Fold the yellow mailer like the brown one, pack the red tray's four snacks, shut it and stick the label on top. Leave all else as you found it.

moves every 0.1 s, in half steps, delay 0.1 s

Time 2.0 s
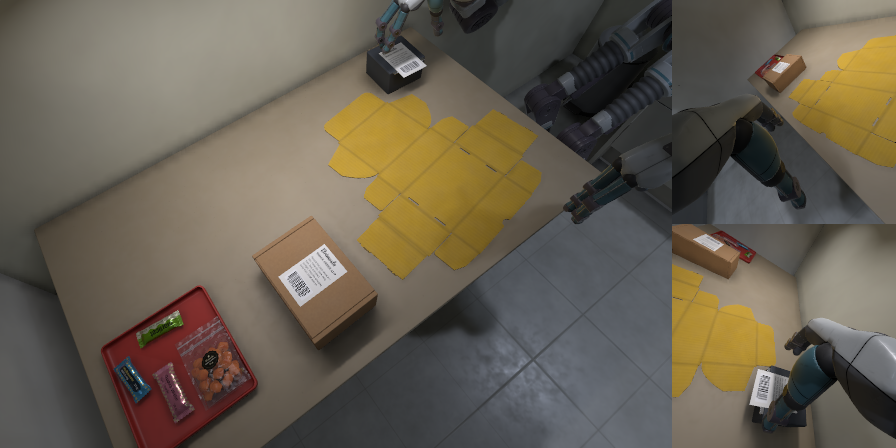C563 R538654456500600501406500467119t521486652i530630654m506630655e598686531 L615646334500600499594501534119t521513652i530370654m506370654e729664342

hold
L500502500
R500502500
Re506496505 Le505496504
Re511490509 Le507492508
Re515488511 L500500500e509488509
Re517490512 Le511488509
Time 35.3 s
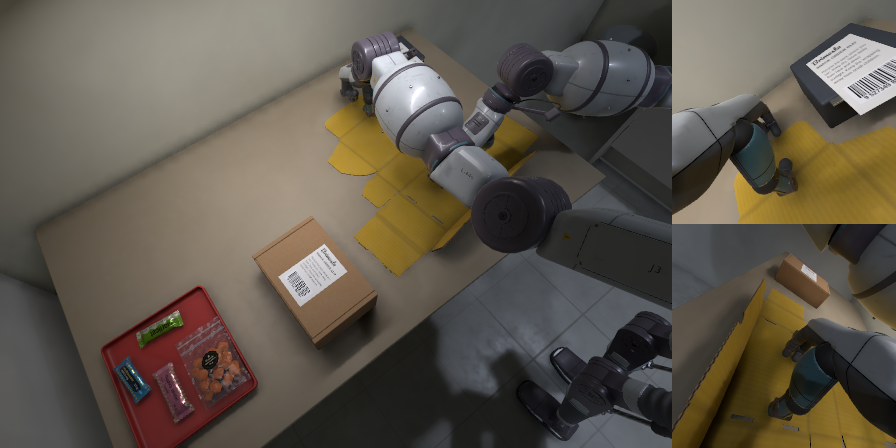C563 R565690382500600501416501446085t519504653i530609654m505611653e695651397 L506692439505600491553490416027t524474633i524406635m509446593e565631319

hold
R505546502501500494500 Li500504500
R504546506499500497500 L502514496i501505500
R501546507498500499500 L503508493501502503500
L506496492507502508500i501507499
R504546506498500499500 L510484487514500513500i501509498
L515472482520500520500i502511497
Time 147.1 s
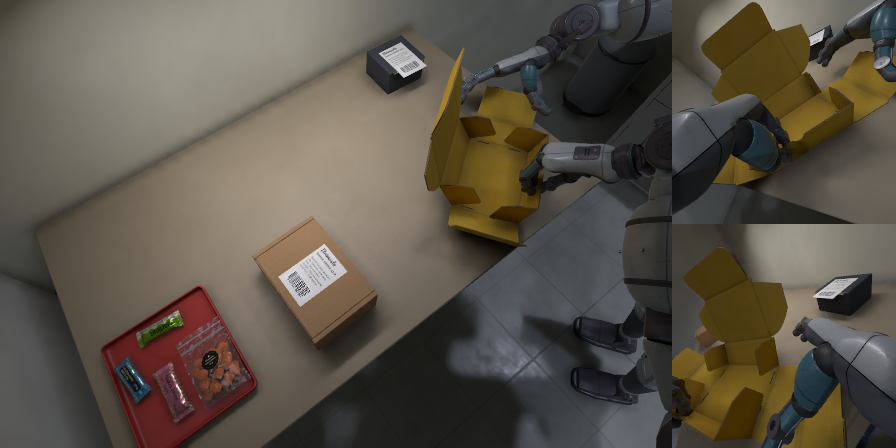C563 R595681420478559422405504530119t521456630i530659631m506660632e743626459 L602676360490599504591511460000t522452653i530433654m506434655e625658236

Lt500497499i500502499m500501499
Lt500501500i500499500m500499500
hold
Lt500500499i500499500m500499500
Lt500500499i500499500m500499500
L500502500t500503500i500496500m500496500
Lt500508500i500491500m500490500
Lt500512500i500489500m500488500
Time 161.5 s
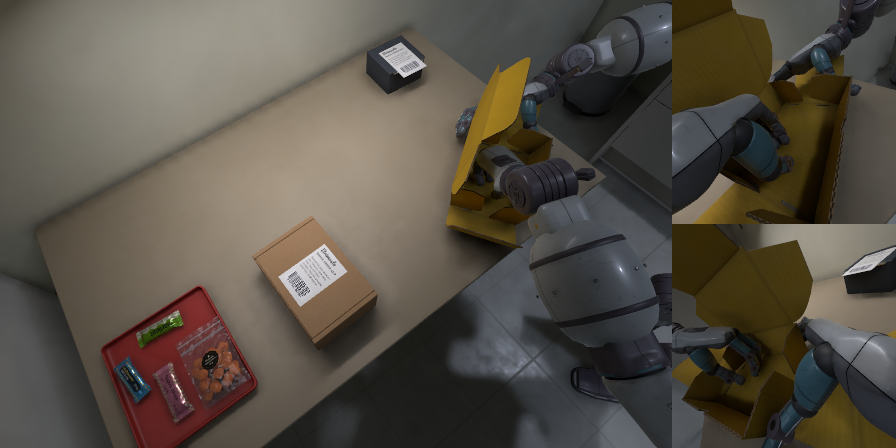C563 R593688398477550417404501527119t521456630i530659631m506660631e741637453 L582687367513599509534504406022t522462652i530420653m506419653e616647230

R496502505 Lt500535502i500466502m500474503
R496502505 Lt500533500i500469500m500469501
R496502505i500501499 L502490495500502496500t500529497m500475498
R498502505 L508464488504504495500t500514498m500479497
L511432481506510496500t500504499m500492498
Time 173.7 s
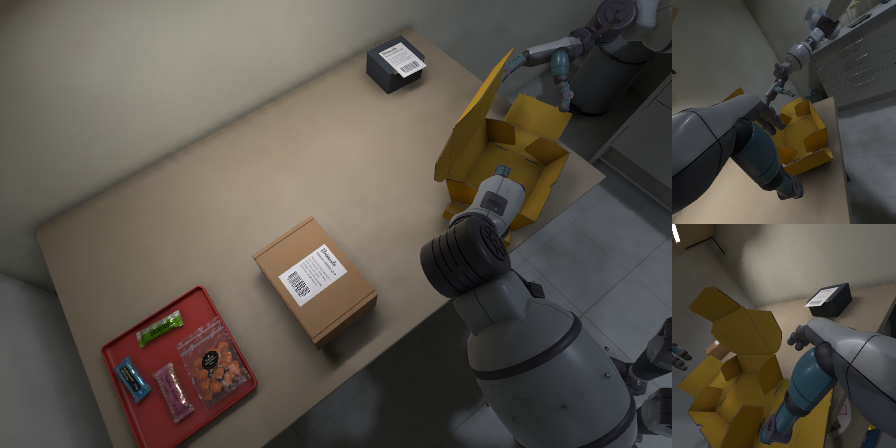C563 R607671419466549420408503540119t521475646i530640647m506641648e758628424 L562653328516595527453531418100t521503653i530382655m506382654e598635205

R498500504 L501500503500498500500 B499504498
R499500502
hold
L501500503
hold
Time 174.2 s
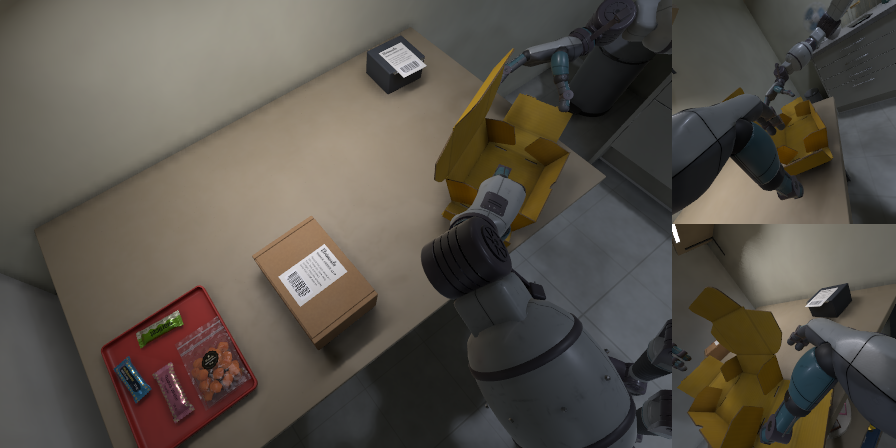C563 R607671419466549420409503540119t521475646i530640647m506641648e758628422 L562653328515595527453531417100t521503653i530382655m506382654e597635204

hold
hold
hold
hold
hold
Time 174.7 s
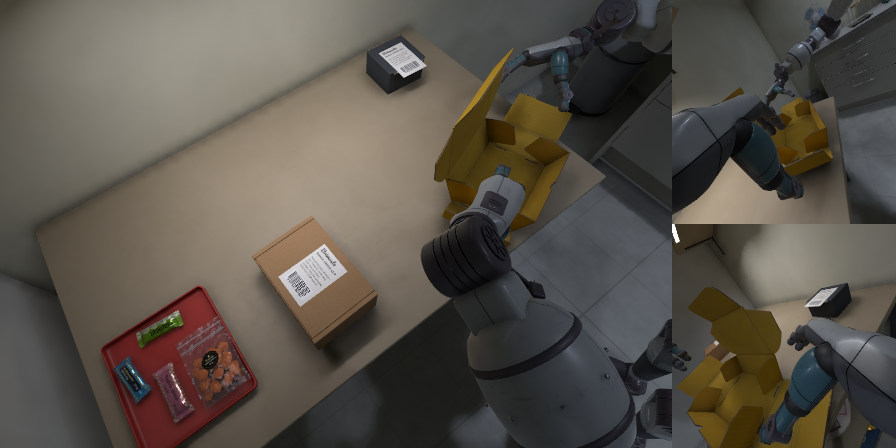C563 R607671420466549420409503540119t521475646i530640647m506641648e758628422 L562653328516595527453531418100t521503653i530382655m506382654e597635204

R495494511496502498500t500504502i500498502m500496502 L527496537485490489500t500497500i500502500m500503500
R489488519492504499500t500507504i500494504m500493504 L557492572472480479500t500494500i500505500m500507500
R488484525489506499500t500510506i500491506m500490506 L574488593466476473500t500491500i500508500m500510500
R488486525488508501500t500511505i500489505m500489504 L571494590465474475500t500490500i500510500m500511500
R488484525488508501500t500511504i500489504m500489502 L561508583473470483500t500489500i500510500m500511500e492486556
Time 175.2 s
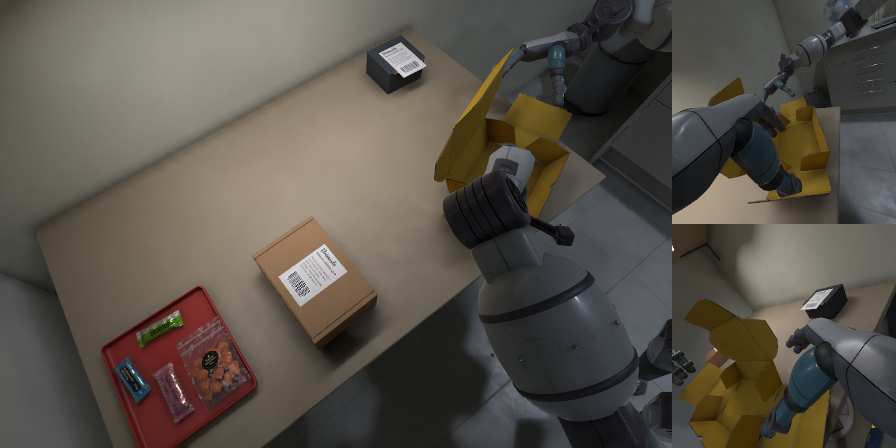C563 R605668424463544418410506544119t521484651i530633652m506631654e756629422 L575651344529595509471518406082t522494653i530390655m506392654e595632217

R487484523488508501500t500511502i500489502m500489500 L549526575478466495500t500489500i500510500m500511500e498496539
R487482523488508501500t500509501i500493500m500489500 L534550566488460508500t500490500i500510500m500511500e505512518
R490486522489510499500t500505500i500496498m500489500 L525570562494458517500t500490500i500511500m500511500
R489484524489510499500t500503500m500489500 L517586550497464521500t500491500i500511500m500511500
R489486524488508501500t500505500i500496499m499489500 L512594536499474517500t500491500i500511500m500510500
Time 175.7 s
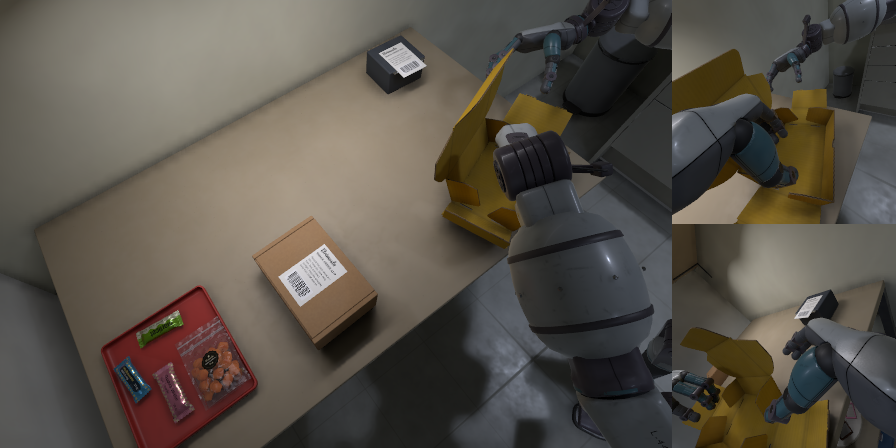C563 R602664430456535417414510550097t521497653i529616655m506613654e754630422 L584665361521597506504505400050t522478653i530407655m506409655e596635223

R489486524488508501500t500508500i500493500m499489500 L505606518500484509500t500491500i500506500m500505500
R487486523488508501500t500510500i500490500m500489500 L500608504t500496500i500506500m500504500
R487484523488508501500t500510500i500490500m500489500 L499588497t500495499i500507499m500503499
R488486521490508502500t500510500i500490500m500489500 L499558497t499500500i500503500m500501500e513518495
R490488513493506501500t500510500i500489500m500489500 L498540499501500503500t500497500
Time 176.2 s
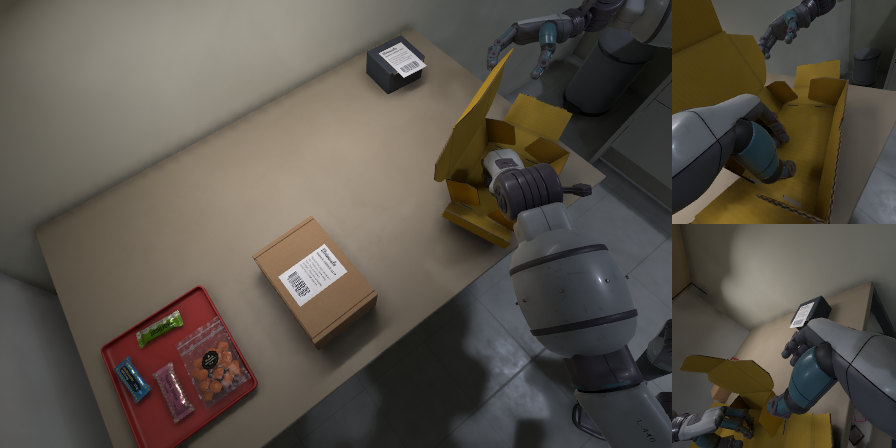C563 R598660436450526417417514554068t521511654i529603655m506595654e751631422 L584687363518598508510506401032t522469653i530418655m506417654e602644223

R492494503496504500500t500510500i500489500m500489500 L501536498t500493499i500504499m500502500
R491502496t500510500i500489500m500495500 L501538498t500491498i500506498m500503499
R487504494t500510500i500489500m500495500 Li500505499
R486504492t500510500i500495500 L500538500t500494499i500501500
R488504492t500510500i500495500
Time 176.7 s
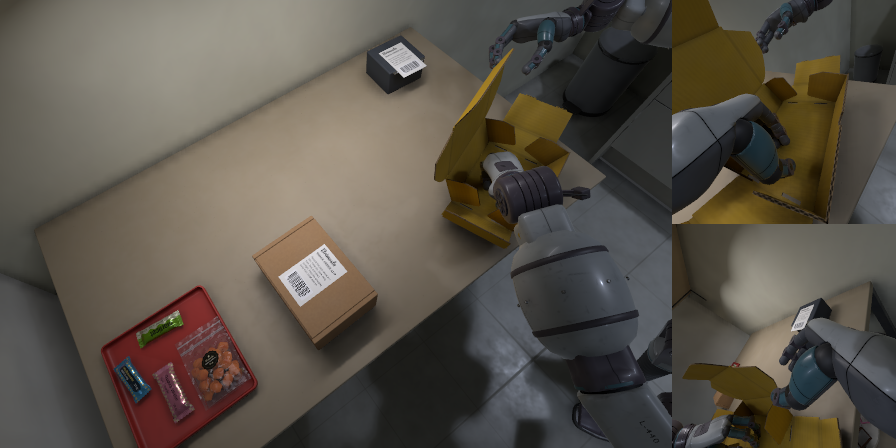C563 R597658435449524418418515555039t521526654i529586655m506584654e750632421 L584687363516598507510505401027t523468652i530422654m506418653e602644224

R489504491t501506499i500494499m500497500 Lm499501501
R488502492t500501500i500498500m500499500 Lt499495500i500499500
R486502492t500501500i501500500
R487502494m500501500 Li500499500
R491504496 Lt500496499i500499500
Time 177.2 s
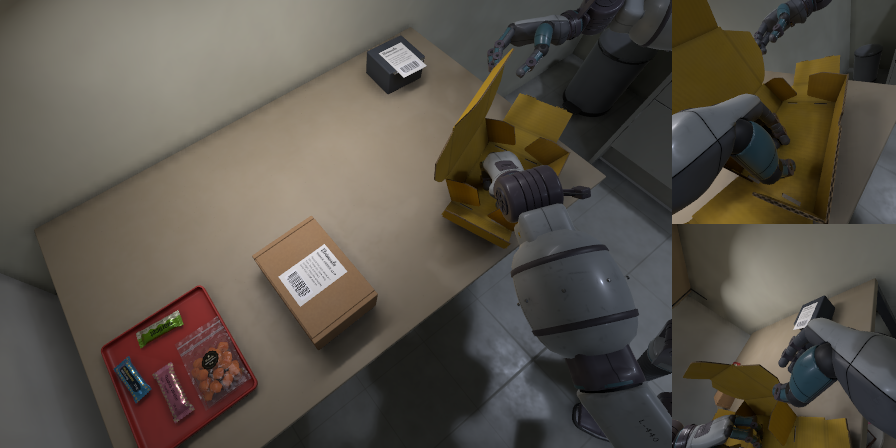C563 R595658432449524418418515555031t521531653i530583655m506583654e749632421 L584687363516599507510505401028t522468653i530421654m506418653e602644224

Lt500497500m500500501
Li500498500
Lt500496500i500499500
Lt500495500
Li500501500
R494506504 Lt500494499
R490508507
hold
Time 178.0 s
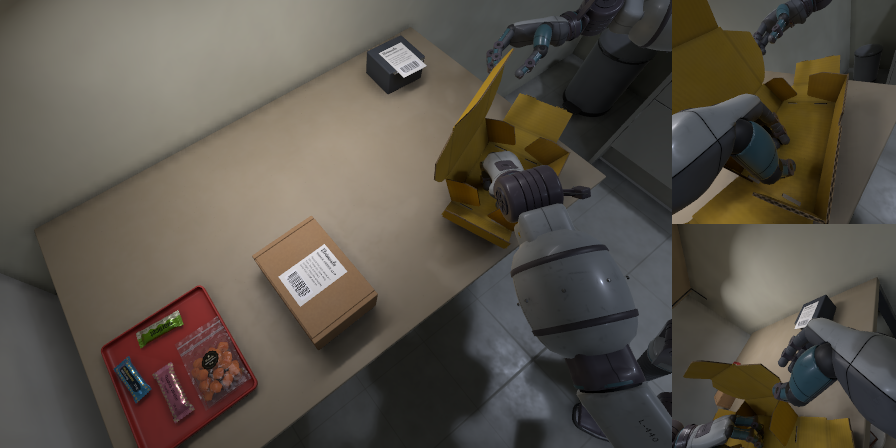C563 R595658431449524418418515555031t522532653i530584655m506583654e749632421 L584687363516599507510505401029t522468653i530420654m506418654e602644224

hold
R496504505
Lt499495500
Rt500502500i500499500m500499500
R489504495t500505500i500496500m500496500e498494504
R480506482t500506500i500495500m500495500 L500536500499502497500
R474506471t500505500i500495500m500495500 L500536500497502497500
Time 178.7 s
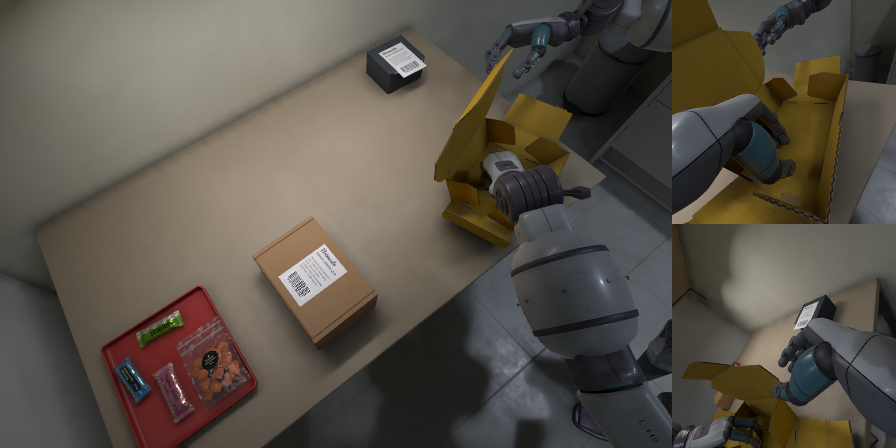C563 R593659431449524418418515555026t522535653i530581655m506581654e748632421 L584687363516599507510505401028t522468653i530420654m506418654e602643224

R471504467t500505500i500495500m500495500 L499534502497500497500t499496499i500499500
R473504468t500505500i500495500m500495500 L500534500t499497500m500499501
R474504471t500505500i500495500m500495500
R480504480t500505500i500495500m500495500 Lt499495499
R488504492t499505500i500495500m500495500 Lt500494499i500501500
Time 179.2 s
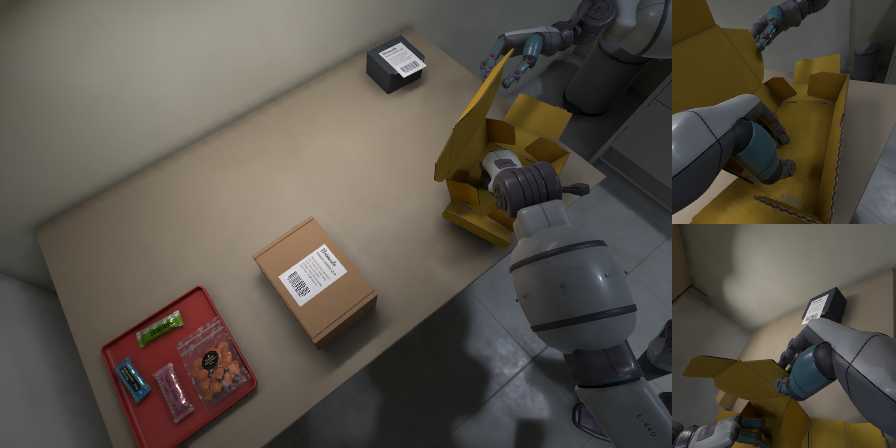C563 R588659423449524418418515555012t522542654i530574655m506574655e745633421 L584687364516599505510503401029t522469653i530420654m506419653e602643225

Rt499505500i500494500m500495500
Rt500505500i500494500m500495500 Lt500493499m500499501
Rt500504499m500497499 Li500501500
Rt501513495i499492496m500496497
Rt503524490i499486493m501493496
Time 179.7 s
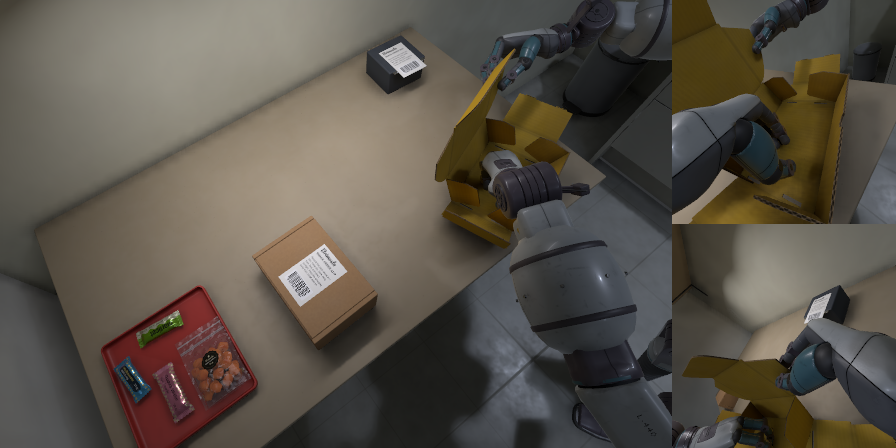C563 R587659422449524418418515555000t521547654i530567655m506568655e745634421 L584687363516599505510503401029t522469653i530421654m506419653e602643225

Rt504531486i499482491m501491495
Rt504529487
Ri499481491m500490495 Lt499494499
Li500499500
R496504505493500490500 L501532498499502497500
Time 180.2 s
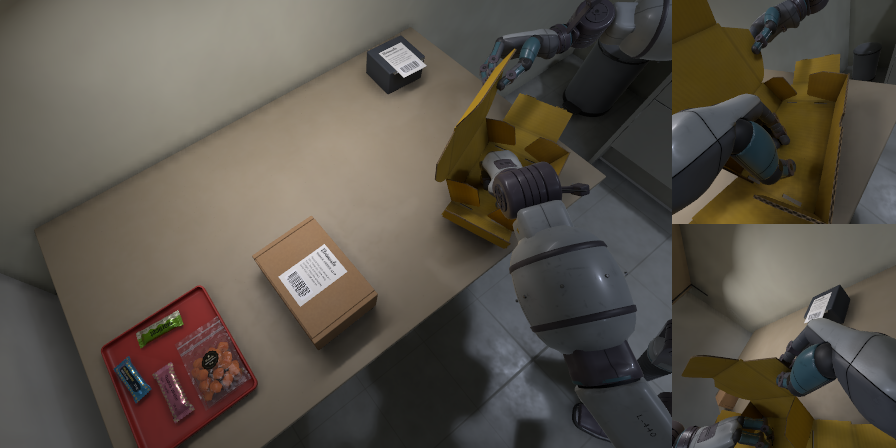C563 R586659421449524418418515555000t522550653i532567654m506568654e745634421 L584687363516599505510503401028t522469653i530421654m506419653e602643225

R493504506486500478500
R490504507481500469500e480450524 L500532500496500498500i500501500
R490506507477500468500e477452522 L500532500496500498500t499492499m500500501
R490508507478500466500 Li500502500
R492512507480500467500 Li500501500
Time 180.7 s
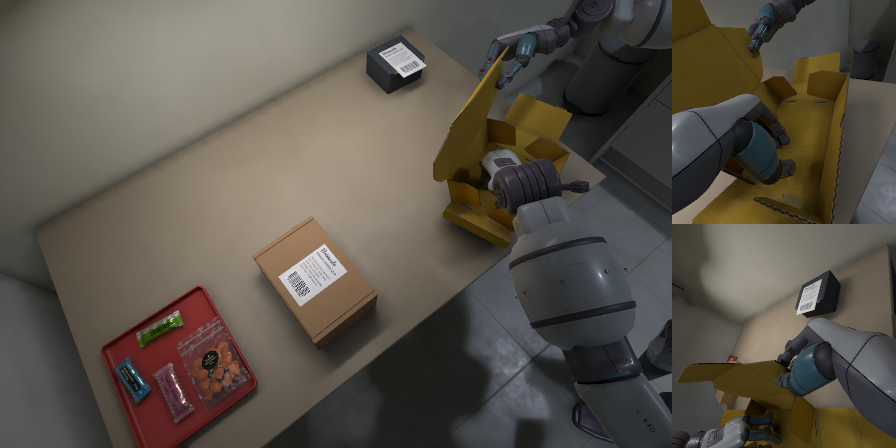C563 R585659422453521414424539551000t521549653i534565653m505569654e740624425 L584688364516599502509501400027t522468652i530421654m506420652e601642227

R492514507480500467500i495484493m501487494 Lt499494499
R492518507478500466500 Lt499495500i500499500m500499502
R493522506478498466500 Lt499497500i500498500
R493526506478498466500 Lm500499502
R493530506478498466500t506531487i501486494 Lt499499500i500498501m500498502
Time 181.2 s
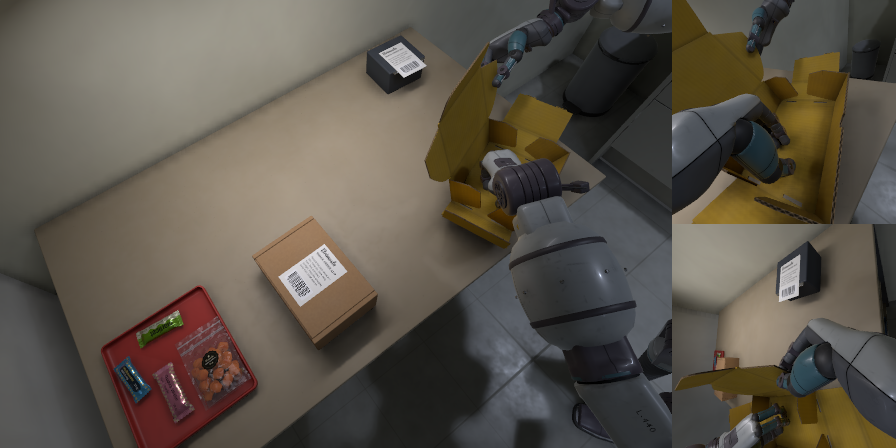C563 R584660423458517411439567541000t520548653i528564653m505569654e730619426 L584688364516599503509501400027t523467653i530421654m506419652e601642227

R490530507478498466500 Li500498501
R491530505479498464500
R493530506481498465500 Lt499500500i500499500
R494524504487498476500 Li500499500
R497516503494498489500 Lt499500500i500499500
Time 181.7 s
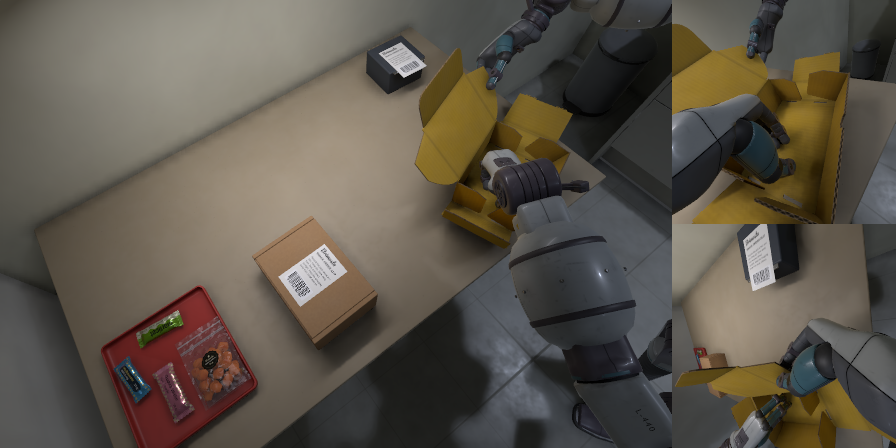C563 R582665424463511408461588526000t521549653i529565654m505569654e718618425 L584688364516599502509501400028t523468653i530418655m506420652e601642227

Lt499499500
Lt499497500i500501499
Lt499496500i500502499m499498502
Lt499495500
Lt499495499i500502500
L500532496499500497500i500501500
Lt499497500i500500501
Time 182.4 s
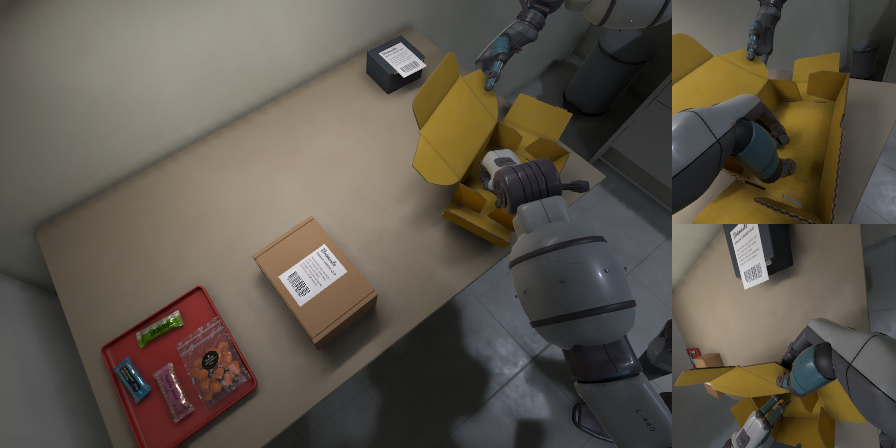C563 R582665425463511408463590525000t520549653i529565654m505569654e717618424 L584688364516599502509501400027t522468653i530420654m506419652e601642227

R501504498506500507500e517496506 Lt499498500i500499500m500498502
R504498495513500519500 L499532497i500499500
R507494494518500528500 Lt499499500i500498500
R507494494519500531500
R507494494519500531500
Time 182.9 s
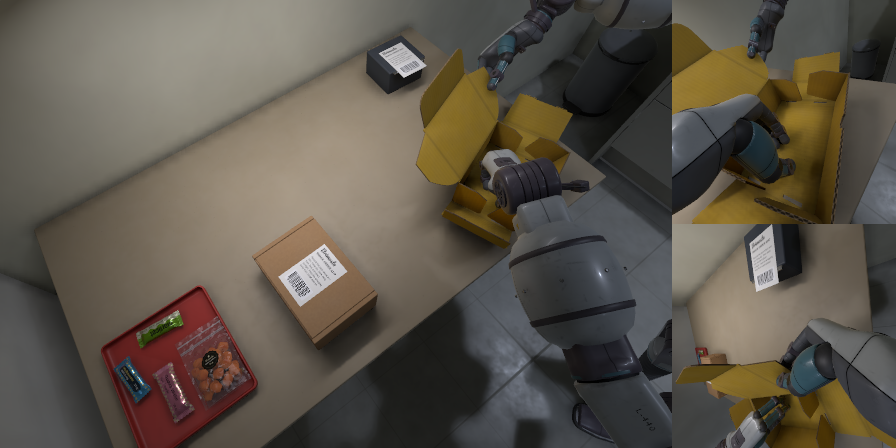C563 R583663424461515409449579535000t521549653i529565654m505568654e726619426 L584688364516599502509501400028t522468653i530418654m506420652e601642227

R505496494519500531500
R502498496519500531500e541508501
R498500499519500531500 Lt499498500i500501500
R496500500520500529500
R495502502516500527500
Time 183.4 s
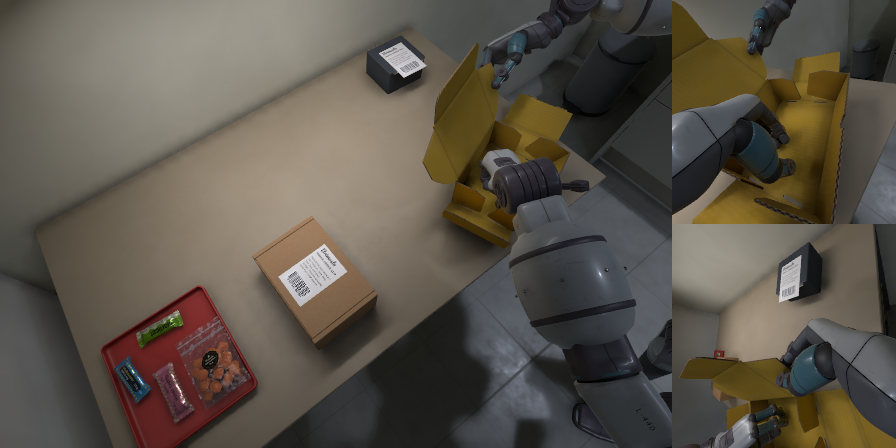C563 R584660423456521412431555547000t521550653i529566654m505567654e735621426 L584688364516599502509501400028t522468653i530419654m506420652e601642227

R495504502512500521500t504529487i500482492
R496506500508500512500 Lt499499500i500499500
R496504500504500506500
hold
hold
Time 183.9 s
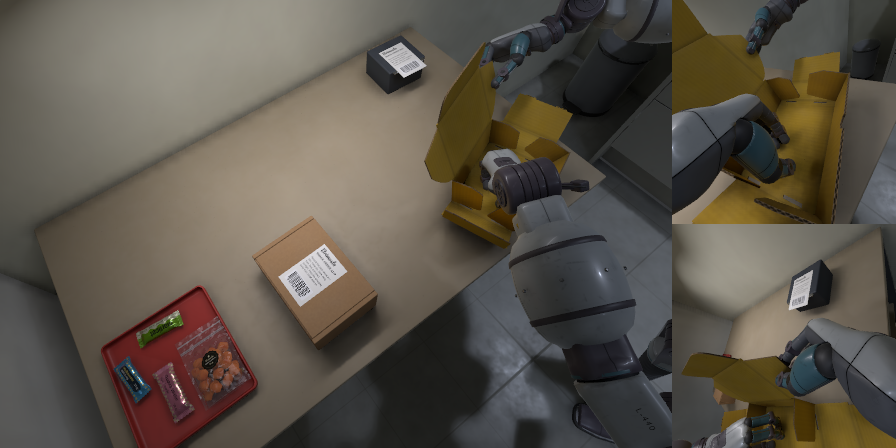C563 R584660423454521414426545551000t523549653i533566654m505566654e738624425 L584688364516599502509501400029t522468653i530418654m506420652e601642227

Rt501520492i497488495m501494497 Lt499498500i500501500
Rt500505498i499497499m500499499 Lt499497500
Rt500499500i501500500m500501500
R497506501i501501500 Lt499498500
Rt500500499m500501500 Li500499500
Rt500500499i500501500m500501500 Lt499499500
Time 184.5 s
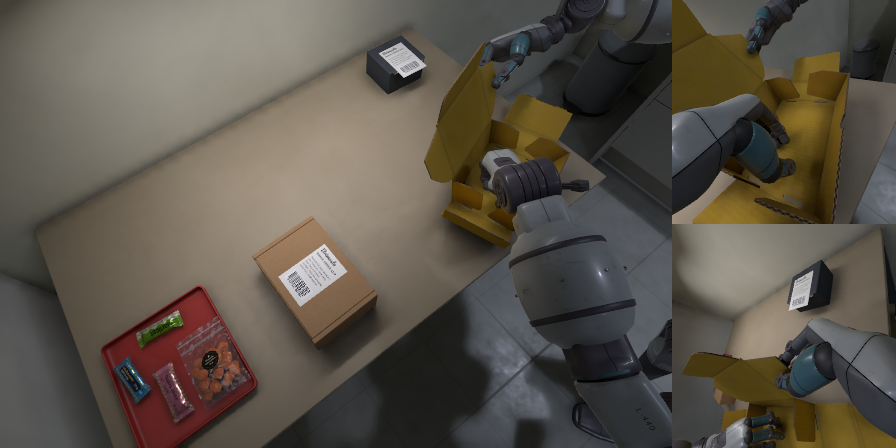C563 R584660423454521414426545551001t523547653i533568655m505568654e738624425 L584688364516599502509500400028t522468653i530419654m506420652e601642227

Rt500497500i500503500m500504500 Lm500497502
Rt499492500i500508499m500507500
Rt499489500i498512499m500510500
Rt499488500i498512500m500512500
Rt500489501i497511501m501512501
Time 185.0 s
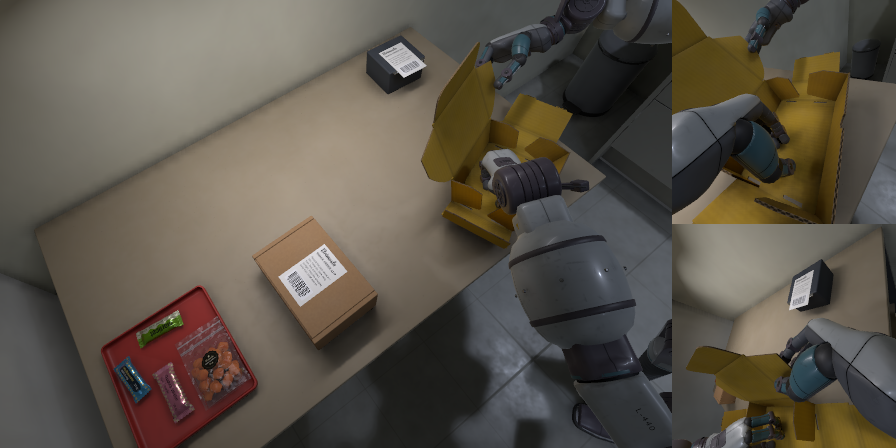C563 R584660423454522414426545550019t522538653i532578654m505577654e738624425 L584688364516599502509501400028t522468653i530418654m506419652e601642227

Rt500489501i498510501m501512501 Lm500498502
Rt500489500i499510500m500511500
Rt500489500i500511500m500511500
Rt500489500i500511500m500511500
Rt500489500i500511500m500511500 Lt499498500
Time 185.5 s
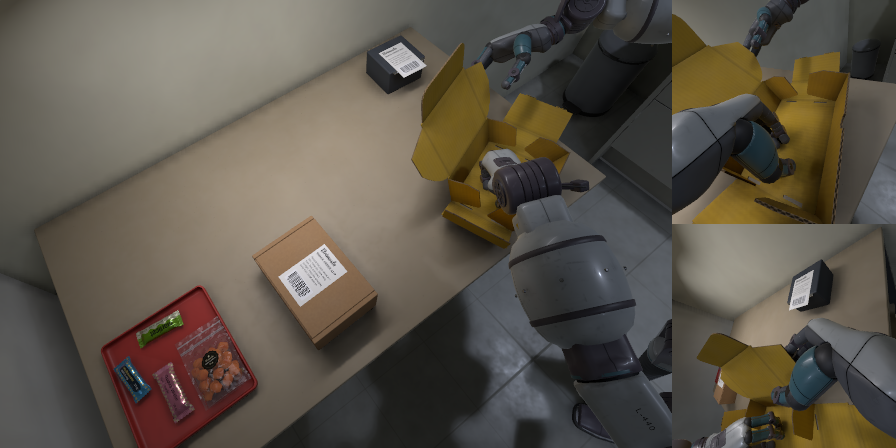C563 R584660423454522414426545551053t521521653i530595655m506595654e738624425 L584688364516599502509501400029t522468653i530418654m506420652e601642227

Rt500488500i500511500m500511500
Rt500488500i500511500m500511500
R497504503500500500500t500488500i500511500m500511500
Rt500489500i500510500m500511500
Rt500489500i500510500m500511500
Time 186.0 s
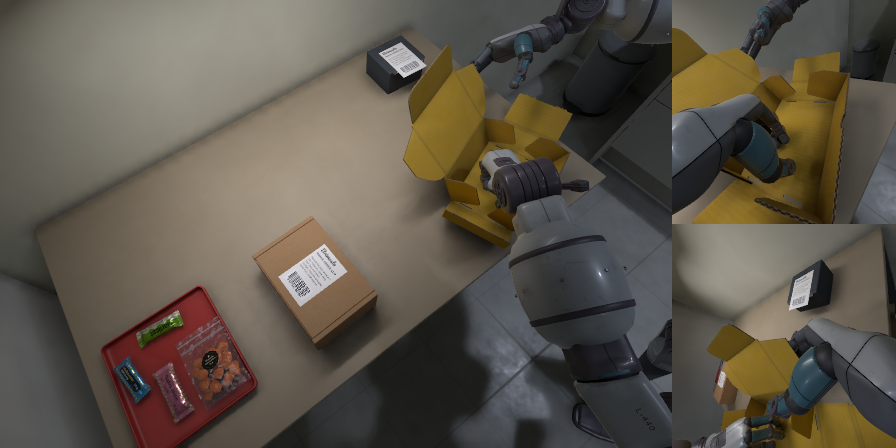C563 R584660423454522414426544551089t521503654i530613655m506613654e738624425 L584688364516599502509501400028t522468653i530418654m506420652e601642227

Rt500489500i500508500m500511500
Rt500490499i500510499m500511500
Rt500490498i500511498m500511499
Rt500488496i500511496m500511497
Rt500489494i500510494m500511494
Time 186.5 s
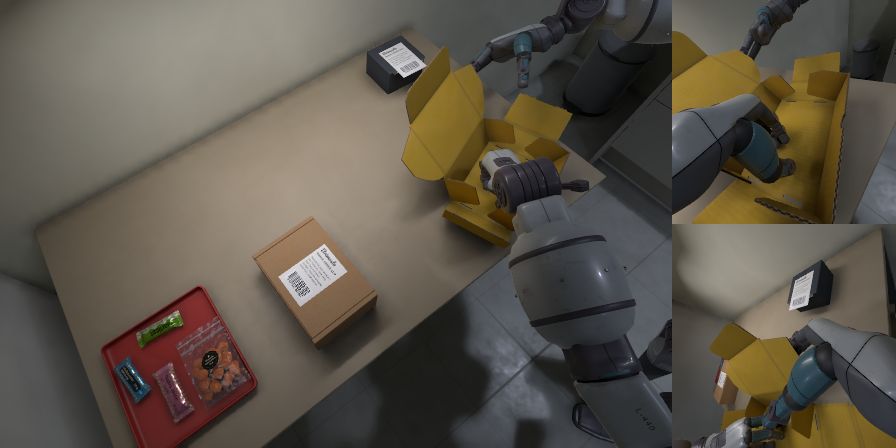C563 R584660423454522414426544551119t521488652i530628654m506629654e738624425 L584688364516599502509500400028t523468653i530418654m506420652e601642227

Rt500488493i500511493m500511493
Rt500489493i500512492m500511493
Rt497489493i500512492m500511492
Rt499489492i500511491m500511491
Rt501490491i500511490m500511490
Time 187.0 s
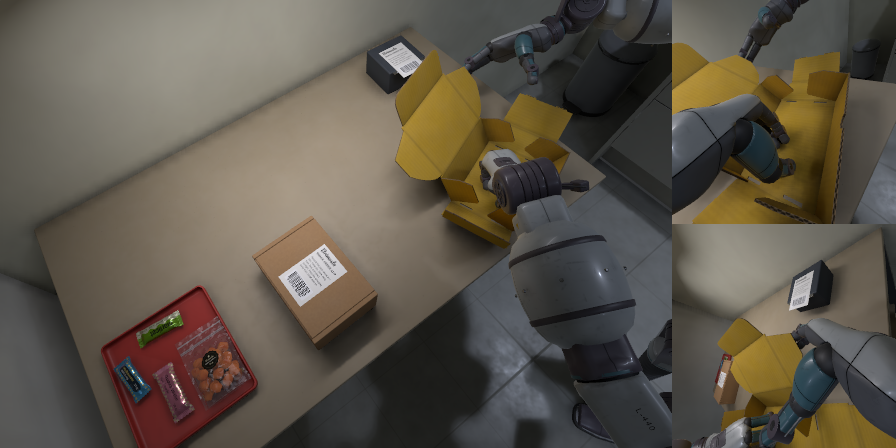C563 R584660423454522414426544551119t520468642i530647642m505648643e738624425 L584688364516599502509501400028t522468653i530418654m506420652e601642227

Rt502491491i500511490m500511490
Rt501494494
Rt500495495
hold
hold
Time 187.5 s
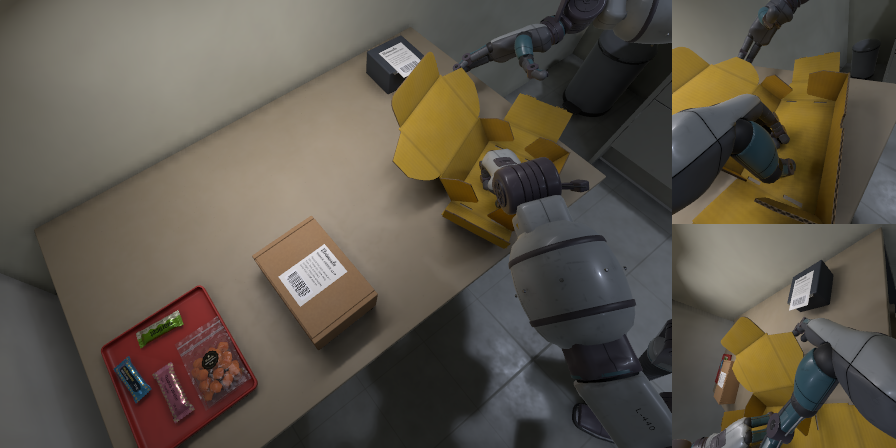C563 R584660423454522414426544551119t521455630i530660631m505661631e738624425 L584688364516599502509500400028t522468653i530418654m506420652e601642227

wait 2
R498506505
R501506512
R511504525
R531504554
R546506572502500501500
R552510559510496502500e534486507
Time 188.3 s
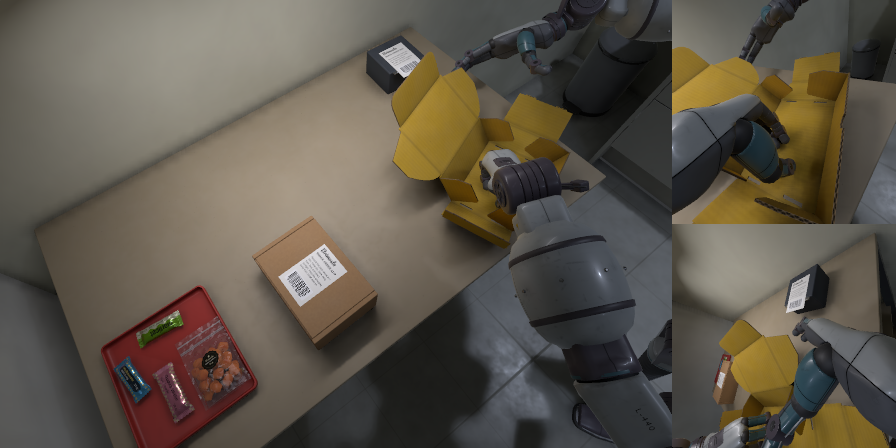C563 R587660428454522414426544551119t521455630i530660631m505661631e739624425 L584688364516599502509501400028t523468653i530418654m506420652e601642227

R550514530522492505500
R545520492533488509500
R545528470540486509500
R543528458542484510500 Lt499499500
R542526460541482512500
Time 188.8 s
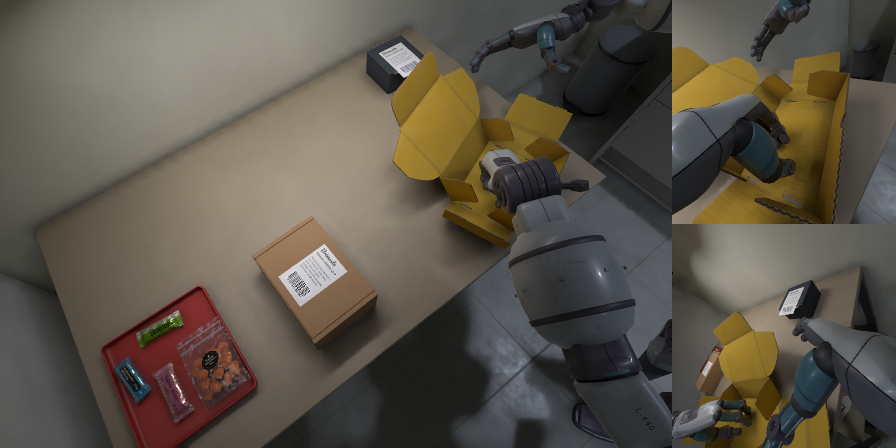C563 R601664433459538417420528553119t521455630i530660631m505661631e751621427 L584688364516599502509500400028t523468653i530418654m506420652e601642227

R539526463539484511500
R532522468533488509500
R521516479522492505500 Lt499498500
R511510490512494503500e512486503
hold
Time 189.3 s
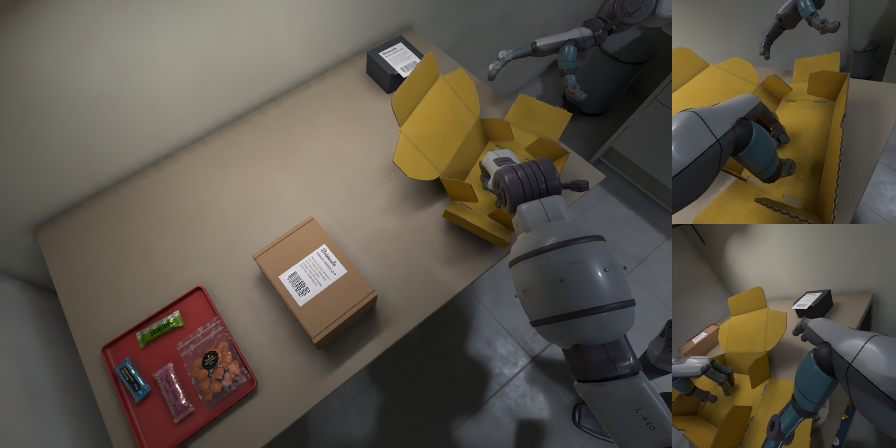C563 R612670423464561429412504548119t521455630i530660631m505661631e763615427 L584688364516599502509501400028t523468653i530418654m506420652e601642227

R497504503
hold
hold
R486532487496498500500
R478562472490498502500
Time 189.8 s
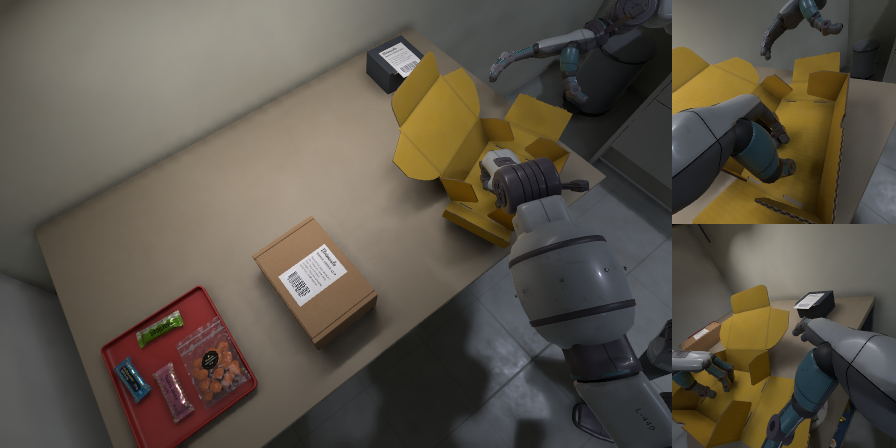C563 R612671423464561429412503547119t521455630i530660631m505661631e762617427 L584688364516599502509500400028t523468653i530418654m506420652e601642227

R470578460487498505500
R468568459489498506500
R467548452491498505500
R464530444494498504500 Lt499499500
R461518441495498502500e472524489
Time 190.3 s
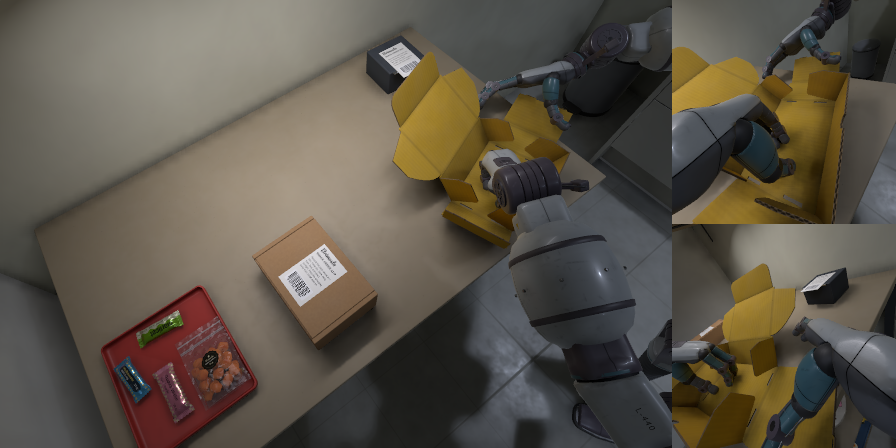C563 R604685411464553423411504544119t521455630i530660631m505661631e755632421 L584688364516599502509500400028t523468653i530418654m506420652e601642227

R464518440495498502500e473518492
R478512446
R498510451497500501500
R515502458
R522504462500504500500
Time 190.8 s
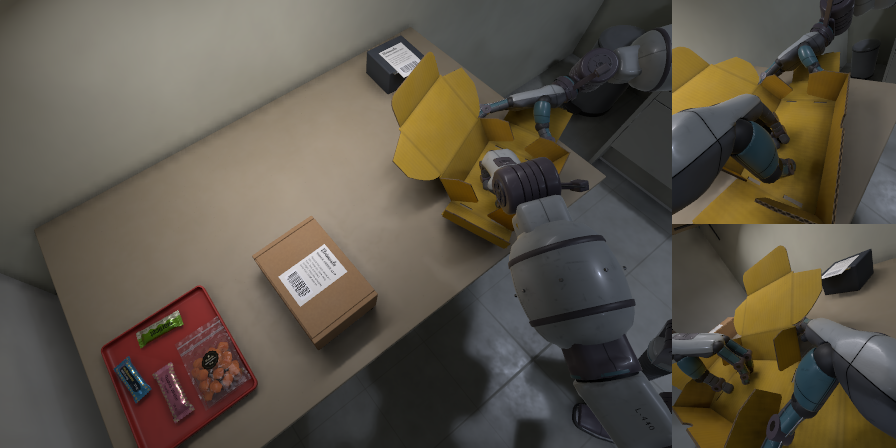C563 R599688398464550421410503543119t521455630i530660630m505661631e752635420 L584688364516599502509500400029t523468653i530418654m506420652e601642227

R515506472501508503500
R505508478502508505500
R498508490501506503500i500498501
Lt499498500
Rt501501501
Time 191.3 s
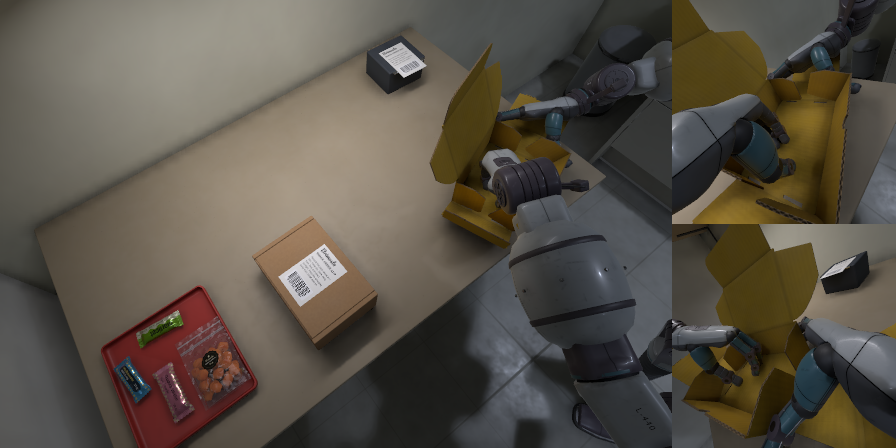C563 R603688391458550424413501549119t521455629i530661630m505661631e758633420 L584688364516599502509500400029t523468653i530418654m506420652e601642227

hold
R496504500t501503502m500498502
Rt501506505m500494505
R496502500t501509509m500491508
R496502500t501512511m500490509
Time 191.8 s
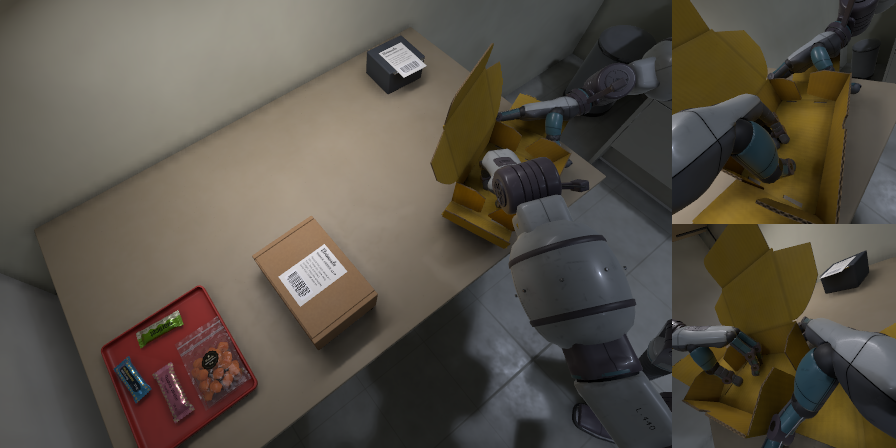C563 R603688391458550424412501548119t521456630i530660630m505658634e758633420 L584688364516599502509500400029t523468653i530418654m506420652e601642227

R496502500m500489509
R496502500t501510507m500489509
R496502500500504500500t502504502i500499501m500500499
Rt502504501i500498502m501500498
R496504498
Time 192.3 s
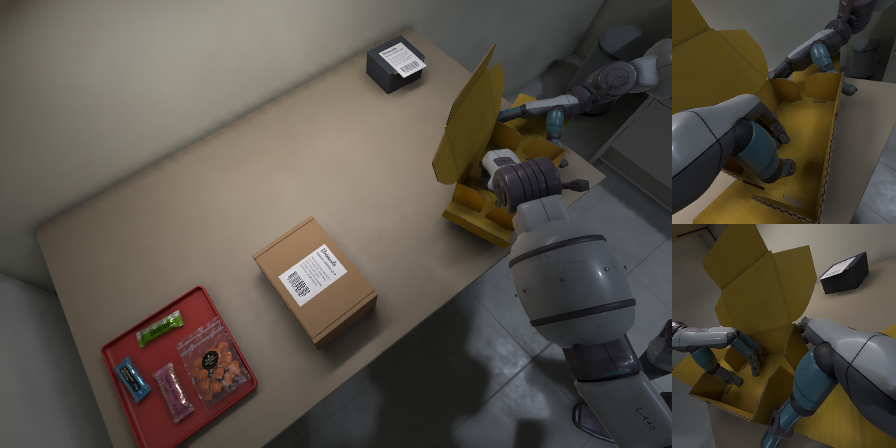C563 R603687392458550424413501548119t520464638i530659631m505648644e758632421 L584688364516599502509500400029t522468653i530418654m506420652e601642227

R496502500t502503501i500498501m501498500
R496500500m500498500
hold
R496502500
R496502500501504498500
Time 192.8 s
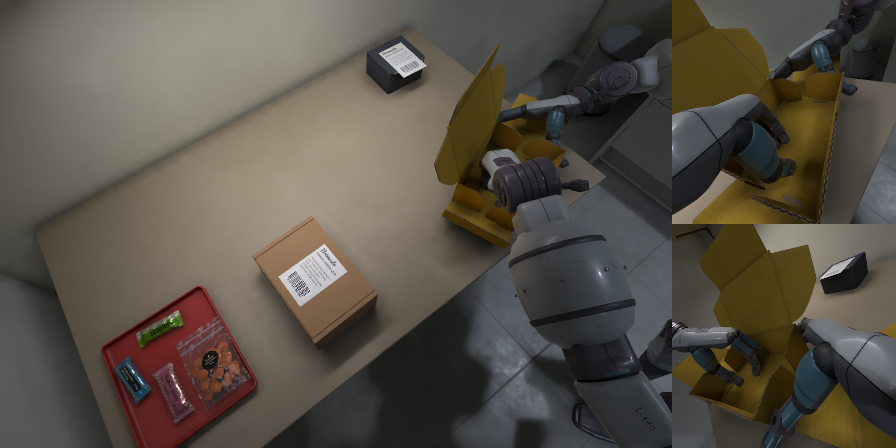C563 R604687392458550424413501549119t519464637i530657632m505649641e758632421 L584688364516599502509500400029t523468653i530418654m506420652e601642227

hold
hold
Rt504502501
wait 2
R495502502
R496502505t504502502m500497501
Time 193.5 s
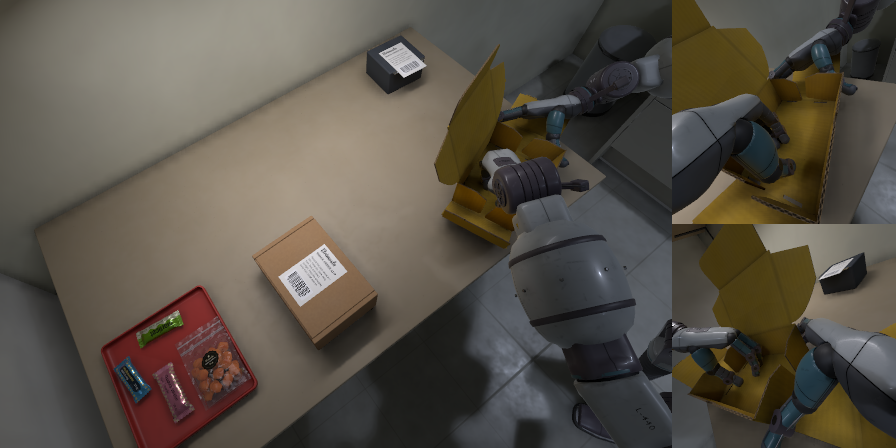C563 R604687392458550424413501549119t519464636i530657632m505649641e758631421 L584688364516599502509500400029t522468653i530418654m506420652e601642227

R498502505t503504503i500499501m500498501
R497502507t502502502
R497502507
R497502507
hold
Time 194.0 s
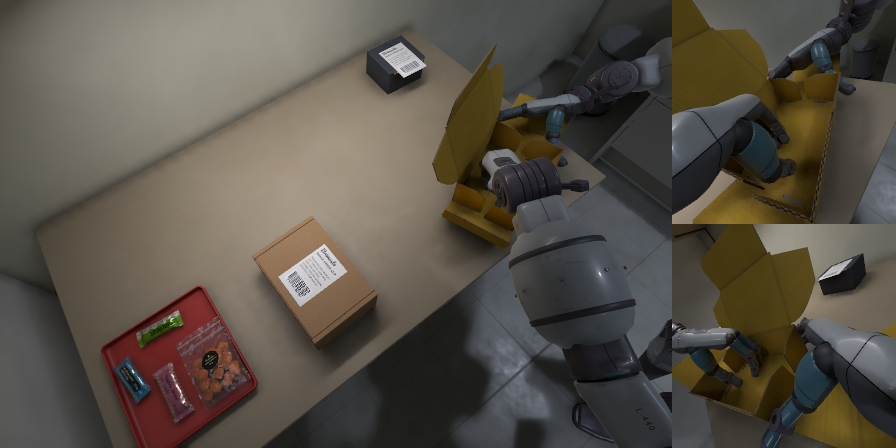C563 R604687392458550424413501549119t520466638i530656633m505649642e759631421 L584688364516599502509500400028t523468653i530418654m506420652e601642227

Lt499499500
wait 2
Rt500500501
Rm501499500
Rm501498501 Lt499498500
Rt501502502i500499501m500498501
